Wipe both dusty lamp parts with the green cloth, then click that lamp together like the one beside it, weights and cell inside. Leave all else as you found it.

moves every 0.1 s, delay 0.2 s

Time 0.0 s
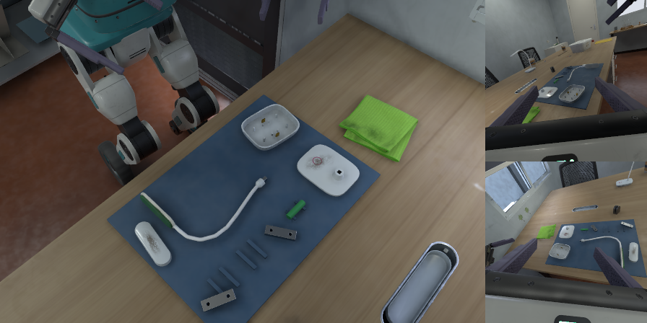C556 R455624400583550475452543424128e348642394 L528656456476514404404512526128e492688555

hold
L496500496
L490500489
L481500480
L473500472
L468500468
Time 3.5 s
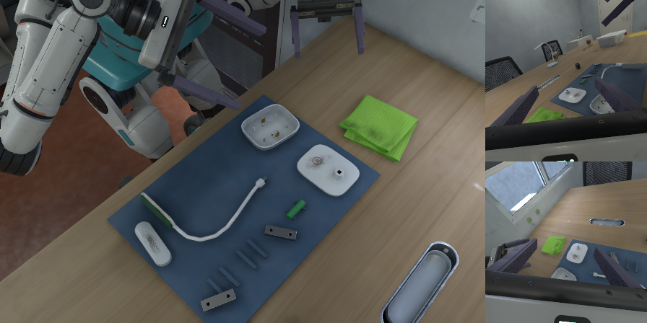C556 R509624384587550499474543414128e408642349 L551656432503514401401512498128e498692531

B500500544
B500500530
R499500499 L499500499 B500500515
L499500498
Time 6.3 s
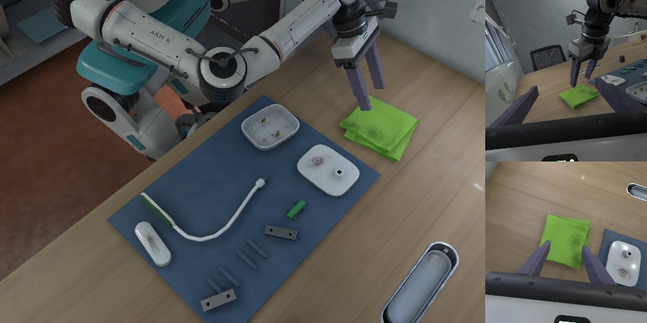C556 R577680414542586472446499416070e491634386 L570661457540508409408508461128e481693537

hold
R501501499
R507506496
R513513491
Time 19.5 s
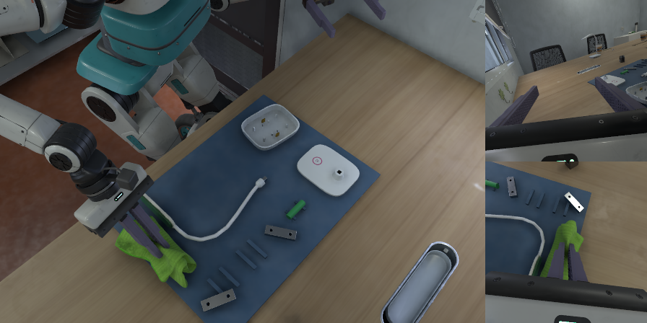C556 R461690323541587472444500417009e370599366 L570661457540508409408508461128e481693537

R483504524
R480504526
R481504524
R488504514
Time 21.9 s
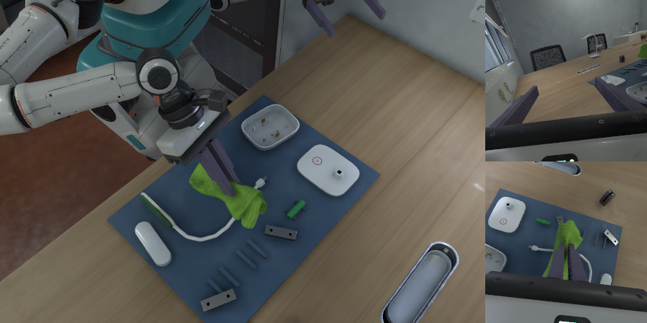C556 R501669349542587472444500417009e405622344 L570661457540508409408508461128e481693537

R545501530
R545501530
R545501531
R545501531
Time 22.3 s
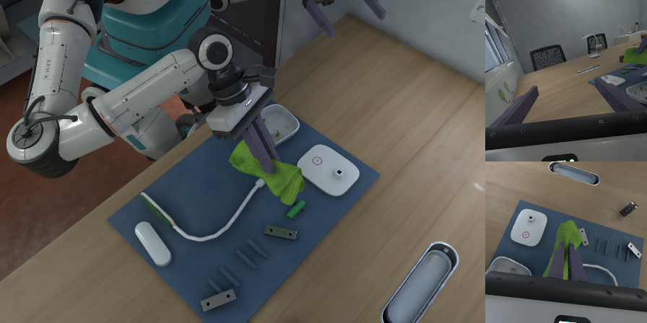C556 R520669363542587472444500417009e434632344 L570661457540508409408508461128e481693537

R545501530499499499500
R545501530
R545500530
R545500530
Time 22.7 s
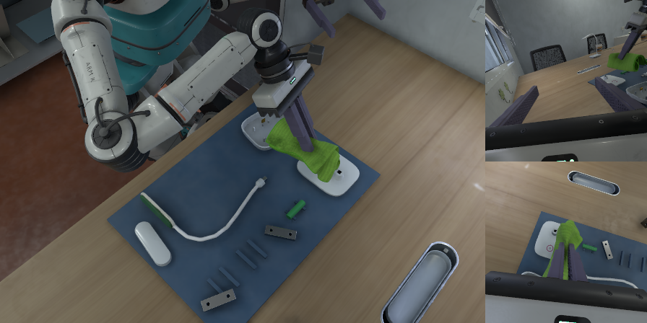C556 R540670376542586472445499417009e458636353 L570661457540508409408508461128e481693537

R545501530
R545501530
R545500530
R545500530500499499500
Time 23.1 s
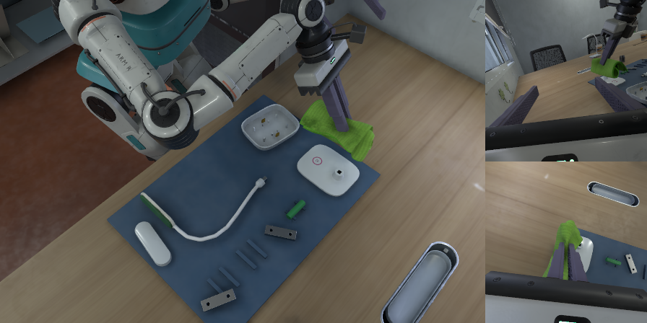C556 R559670389542586472445499417009e477634366 L570661457540508409408508461128e481693537

R545501529
R540504526
R534508522
R522514514
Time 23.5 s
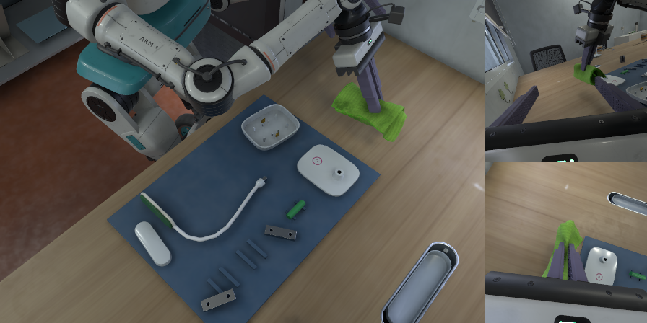C556 R579671402542586472445499416009e490630383 L570661457540508409408508461128e481693537

R512517506
R505512501
hold
hold
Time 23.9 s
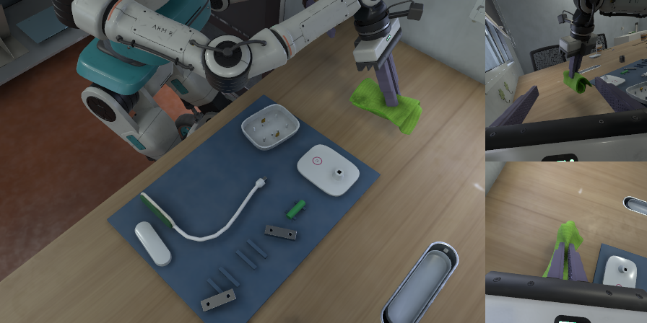C556 R587677408542586472445499416009e493631390 L570661457540508409408508461128e481693537

hold
hold
hold
hold
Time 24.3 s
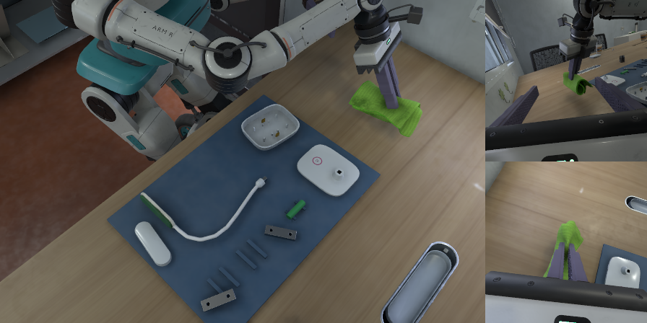C556 R587677408543586472446500416009e493631390 L570661457540508409408508461128e481693537

R500500500500500501500
hold
hold
hold
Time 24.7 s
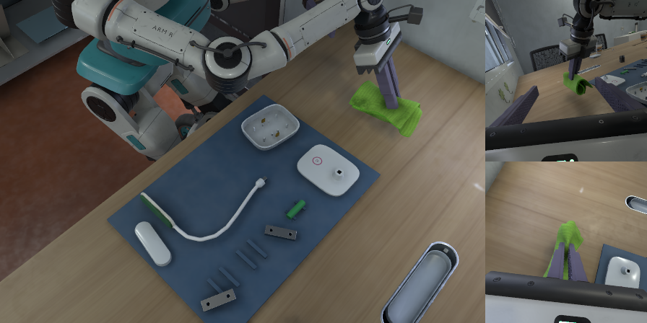C556 R587677408542586472446499416009e494631391 L570661457540508409408508461128e481693537

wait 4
R499508500
R499516500
R500525499
R500529499501500500500
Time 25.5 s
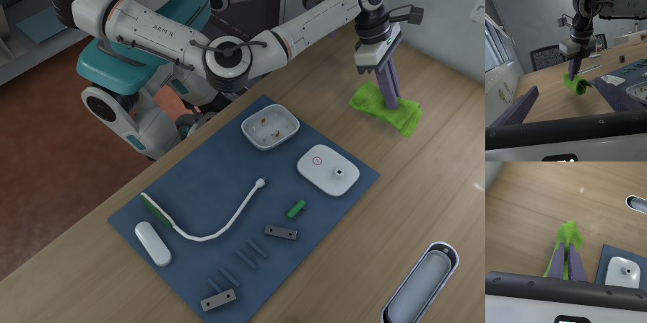C556 R587679408542586472446499416009e493633390 L570661457540507409408508461128e481693537

R499528500
R499523500
R500519500
R500515500500500501540
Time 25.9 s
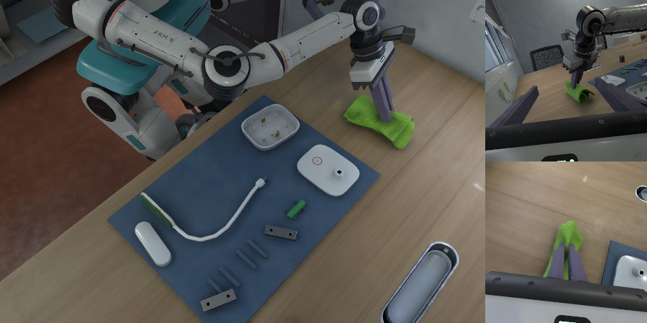C556 R587691407542587473446500416009e492638391 L570661457540508409408508461128e481693537

R500509500500500501540
R499504500500500500540
R499504500500501500540
R500502499500501500540
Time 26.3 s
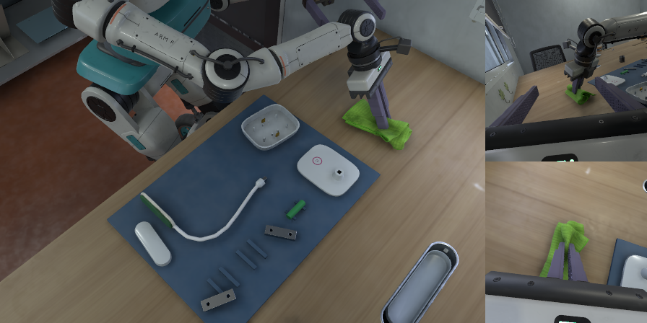C556 R587695408542587473446500416022e492640392 L570661457540507409408508461128e481693537

R500502499500500501536
hold
hold
hold
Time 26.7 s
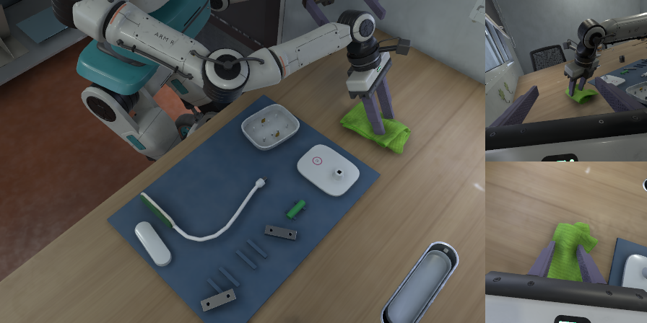C556 R587696408542587473446499416063e492639392 L570661457540507409408508461128e481693537

hold
R499500499
R498491498
R496480496
R491468492500499499500
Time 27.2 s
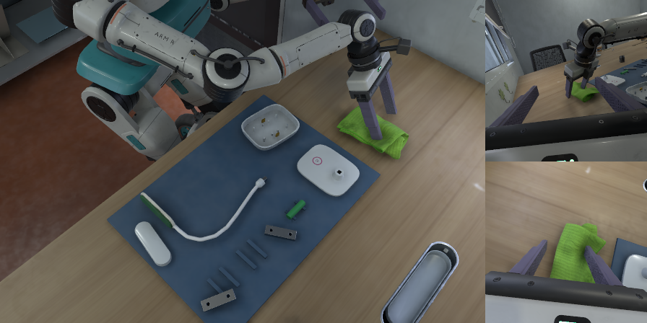C556 R586695408541587473446499416085e492639391 L570661457540507409408508461128e481693537

R484464485500498500460
R474471475501496500460
R466483468501495500460
R461494464500495501500
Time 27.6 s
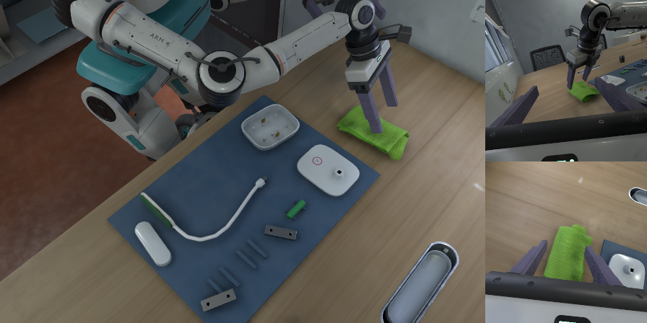C556 R581682403542587474448500415085e487635380 L570661457540507408408508461128e481693537

R460500464500495501500
R460502463500495501463
R459503463500495501500
R460503463500494501500
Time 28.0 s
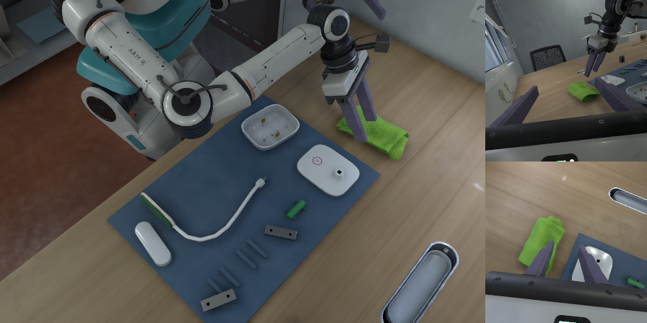C556 R565679387545586477455500411035e470637361 L570661457540507408408508461128e481693537

R460502463500494501500
R460502463500495501500
R460502463500495501500
R460502463500495500500
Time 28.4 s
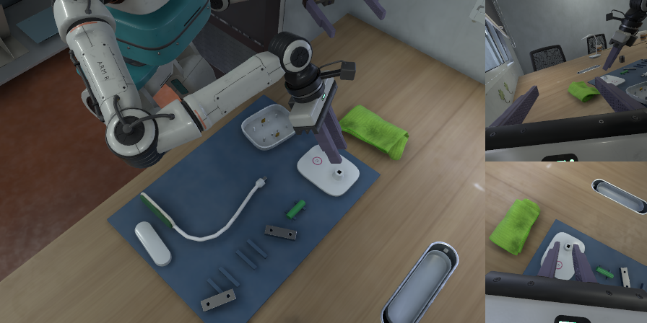C556 R547680371546587481463500407029e448636349 L570661457540507408408508461128e481693537

R460502464501495500500
R460502464501495501500
R461502464500495501500
R464502466500495500500
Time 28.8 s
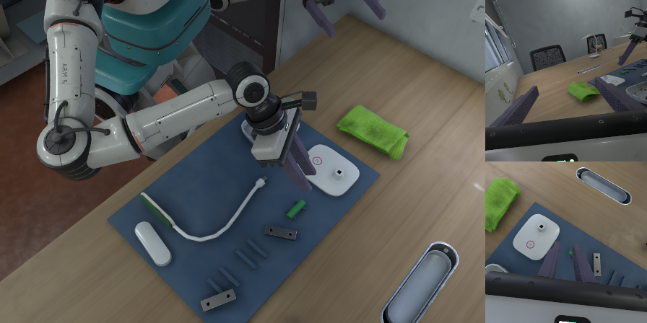C556 R530681355547587485470500405029e423631343 L570661457540507408408508461128e481693537

R468503470500495500500
R480507478
R492511486500499501500
R498509493500499501500
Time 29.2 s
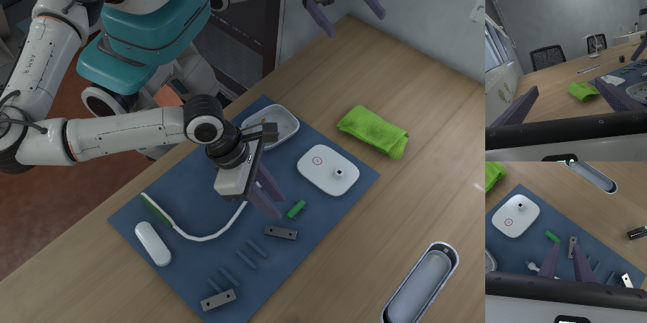C556 R515682340548587488477500403029e407625344 L570661457540507408408508461128e481693537

hold
hold
hold
R507508500
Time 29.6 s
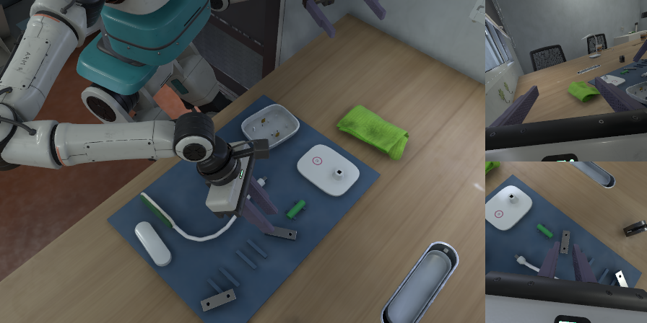C556 R514685338548587489478500402029e407625344 L570661457540507409408508461128e481693537

R513517499500501499500
R514521498
R512519497
R510516498
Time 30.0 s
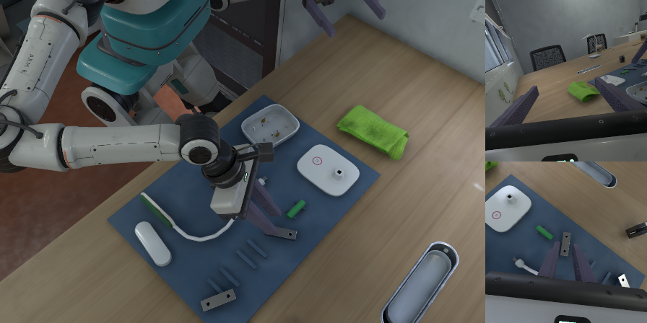C556 R518689338548587489477500403029e411629344 L570661457540508409408508461128e481693537

R508514499
R505508499
hold
hold
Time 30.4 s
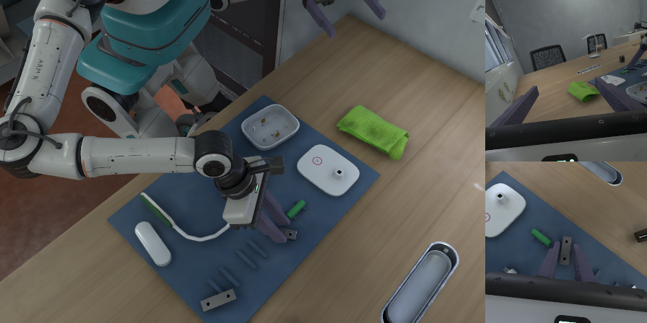C556 R522696337548587489477500403029e414632344 L570661457540508409408508461128e481693537

R500500500499500499471
hold
R499500500500500500500
hold
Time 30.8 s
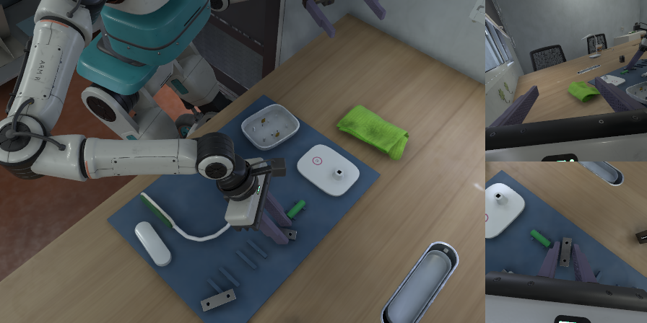C556 R522696337549586488477500403029e414632344 L570661457540507409408508461128e481693537

R500500500
hold
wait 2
R500490501
R499480504500501500500
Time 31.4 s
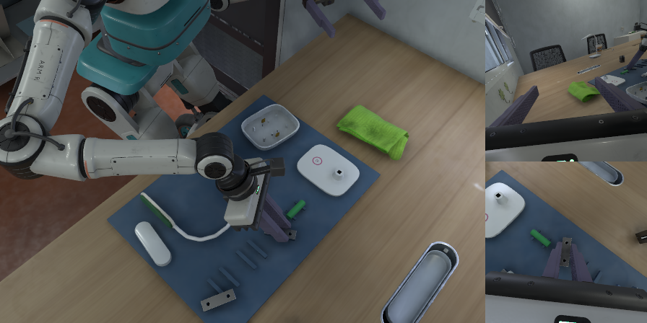C556 R522696337549586488477500403019e414632344 L570661457540507409408508461128e481693537

R498477512500504500500
R497481523500508500500
R495488536500512500500e506499499
R493495547500514500500e512503499
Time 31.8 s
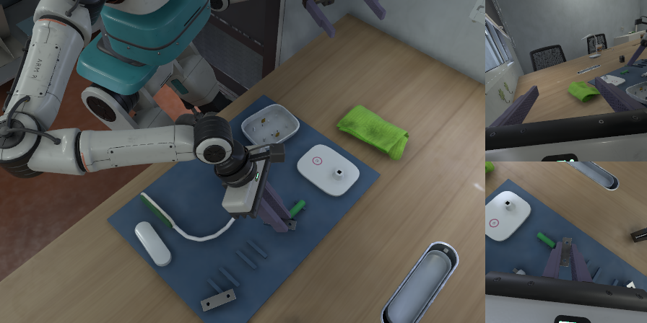C556 R521688342548586485471500404019e414630344 L570661457540507409408508461128e481693537

R492499551500516500500
R492500551501517501500
R492500551501517501500
R491499551501517500500
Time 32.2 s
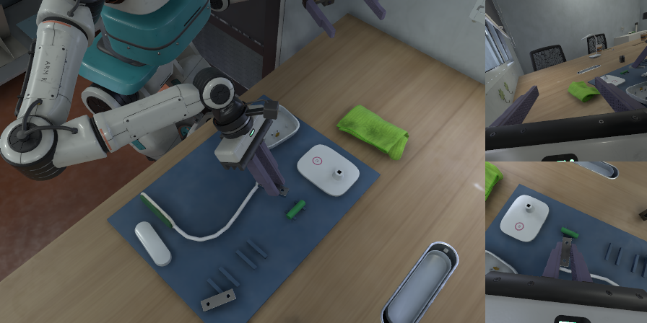C556 R518687363543586474450500413019e423634344 L570661457540508409408508461128e481693537

R491499550500516500500
R492499549500516500500e558512517
R492500547500515500500e560498518
R492501542500514500500e555491519
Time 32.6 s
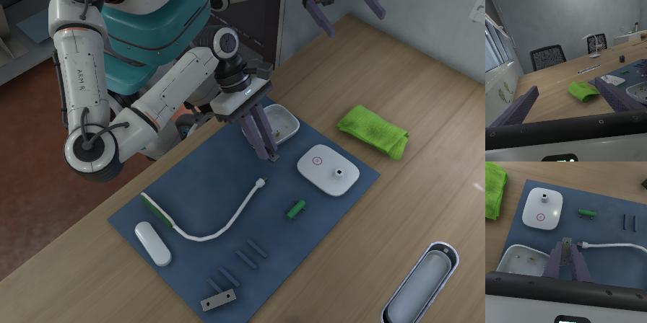C556 R514686385536586465430500428019e445643350 L570661457540508409408508461128e481693537

R494505530501510501500e539492517
R496509518501506501500e522494511
R498508508501503500500e509497505
hold
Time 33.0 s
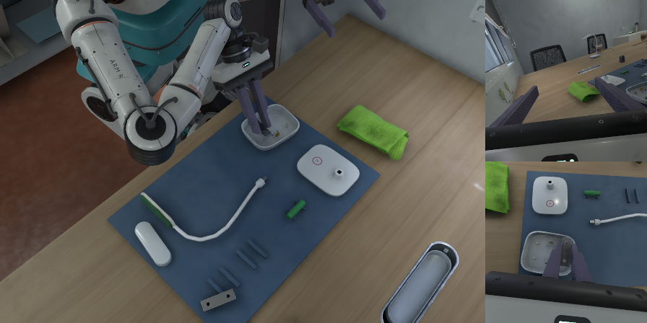C556 R511688399530586459420499440019e463640357 L570661457540508409408508461128e481693537

hold
hold
R501504499
R502509498501499501500e497496497
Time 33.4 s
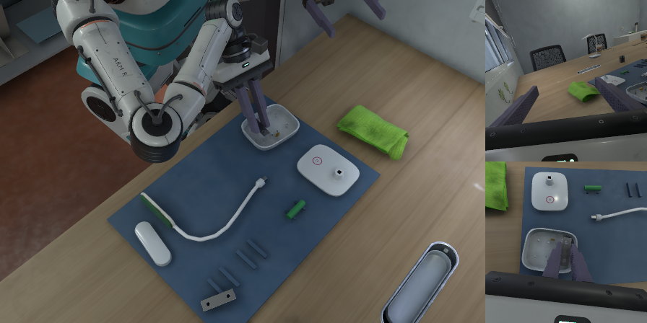C556 R511689399530586460420500440019e463639357 L570661457540508409408508461128e481693537

R501511499e499493497
R501510500e500494498
R500510500e500496499
R500508499e500497499
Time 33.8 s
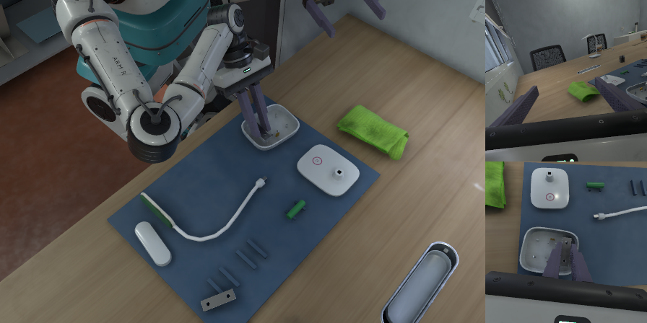C556 R511693399530587461420500440019e463638356 L570661457540508409408508461128e481693537

R500504500e500498499
R500501500
hold
hold
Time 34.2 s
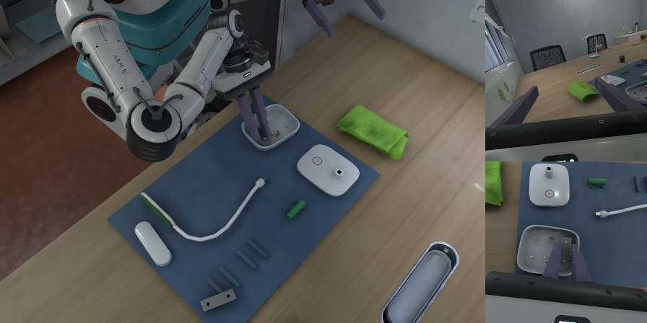C556 R511695399530587460420500440019e463637356 L570661457540507409408508461128e481693537

R500501500500500500510
R500501500500500500504
hold
hold
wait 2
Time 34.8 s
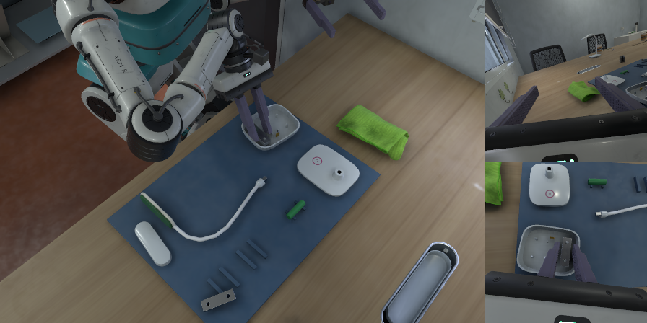C556 R512696399530587460420500440029e463637356 L570661457540507409408508461128e481693537

hold
hold
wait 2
R500494500e501493497
R500484500e504482496
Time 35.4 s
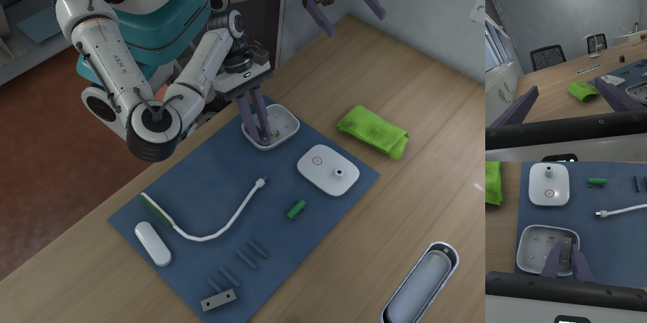C556 R511696399530587460420500440023e463637356 L570661457540507409408508461128e481693537

R499478495500497500506e498471491
R497478487501492500500e483465485
R494483475501486501500e458472475
R492490463501481501500
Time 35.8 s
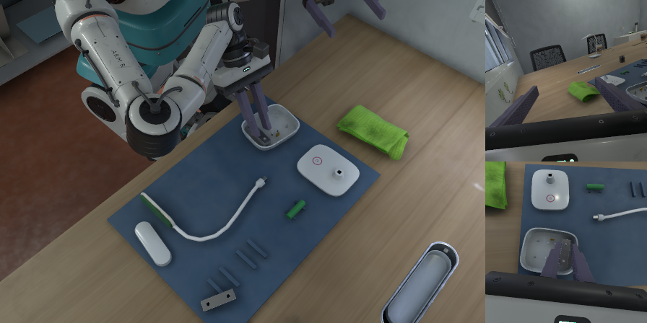C556 R511689397531587461423500437023e461626352 L570661457540507409408508461128e481693537

R491495455502478501500
R491495451502478500500
R490495450501479500500
R489496449501480500500
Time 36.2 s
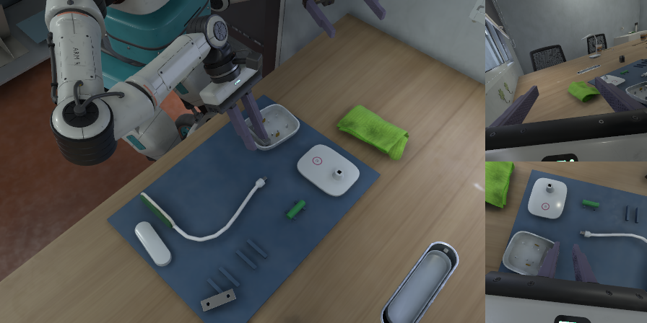C556 R508685381540588474444501417029e426619342 L570661457540507408408508461128e481693537

R489496449501481500500
R489496449501482500500
R488496449500483500500
R487497449500484499500
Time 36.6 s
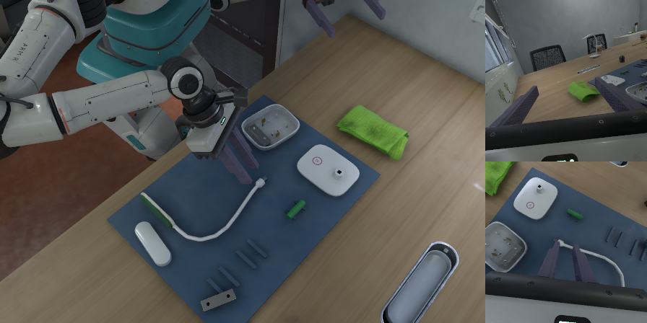C556 R503683359545589488470503405029e399617346 L570661457540507408408508461128e481693537

R486497449500485499500
R485498450500486498500
R484499451501486498500
R482499451501485498500
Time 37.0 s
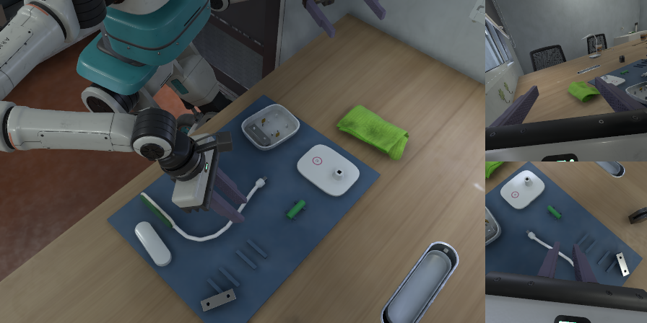C556 R498681336548588500492505400029e391616349 L570661457540507409408508461128e481693537

R481499452501485497500
R479500454501486496500
R479501457501486496500
R480502460501486496500
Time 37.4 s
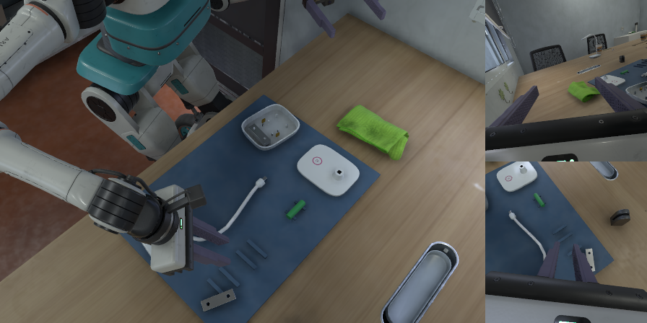C556 R490681315550585513514507401029e394617347 L570661457540507409408508461128e481693537

R486505470501489497500
R493509482500493498500
R499509492500496499500
R500505497
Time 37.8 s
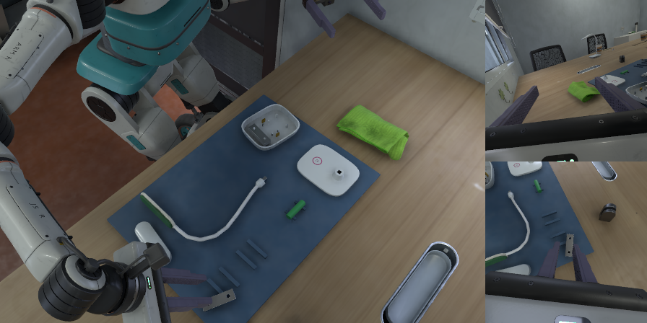C556 R483682301552582525532509406029e405619344 L570661457540508409408508461128e481693537

hold
hold
hold
R505509501
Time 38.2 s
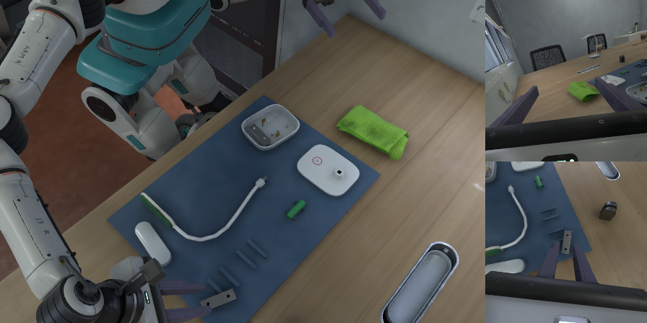C556 R483684299551582526534509406029e407619344 L570661457540507409408508461128e481693537

R509517503499500500500e505501498
R511520504e506500499
R511517504
R510515505
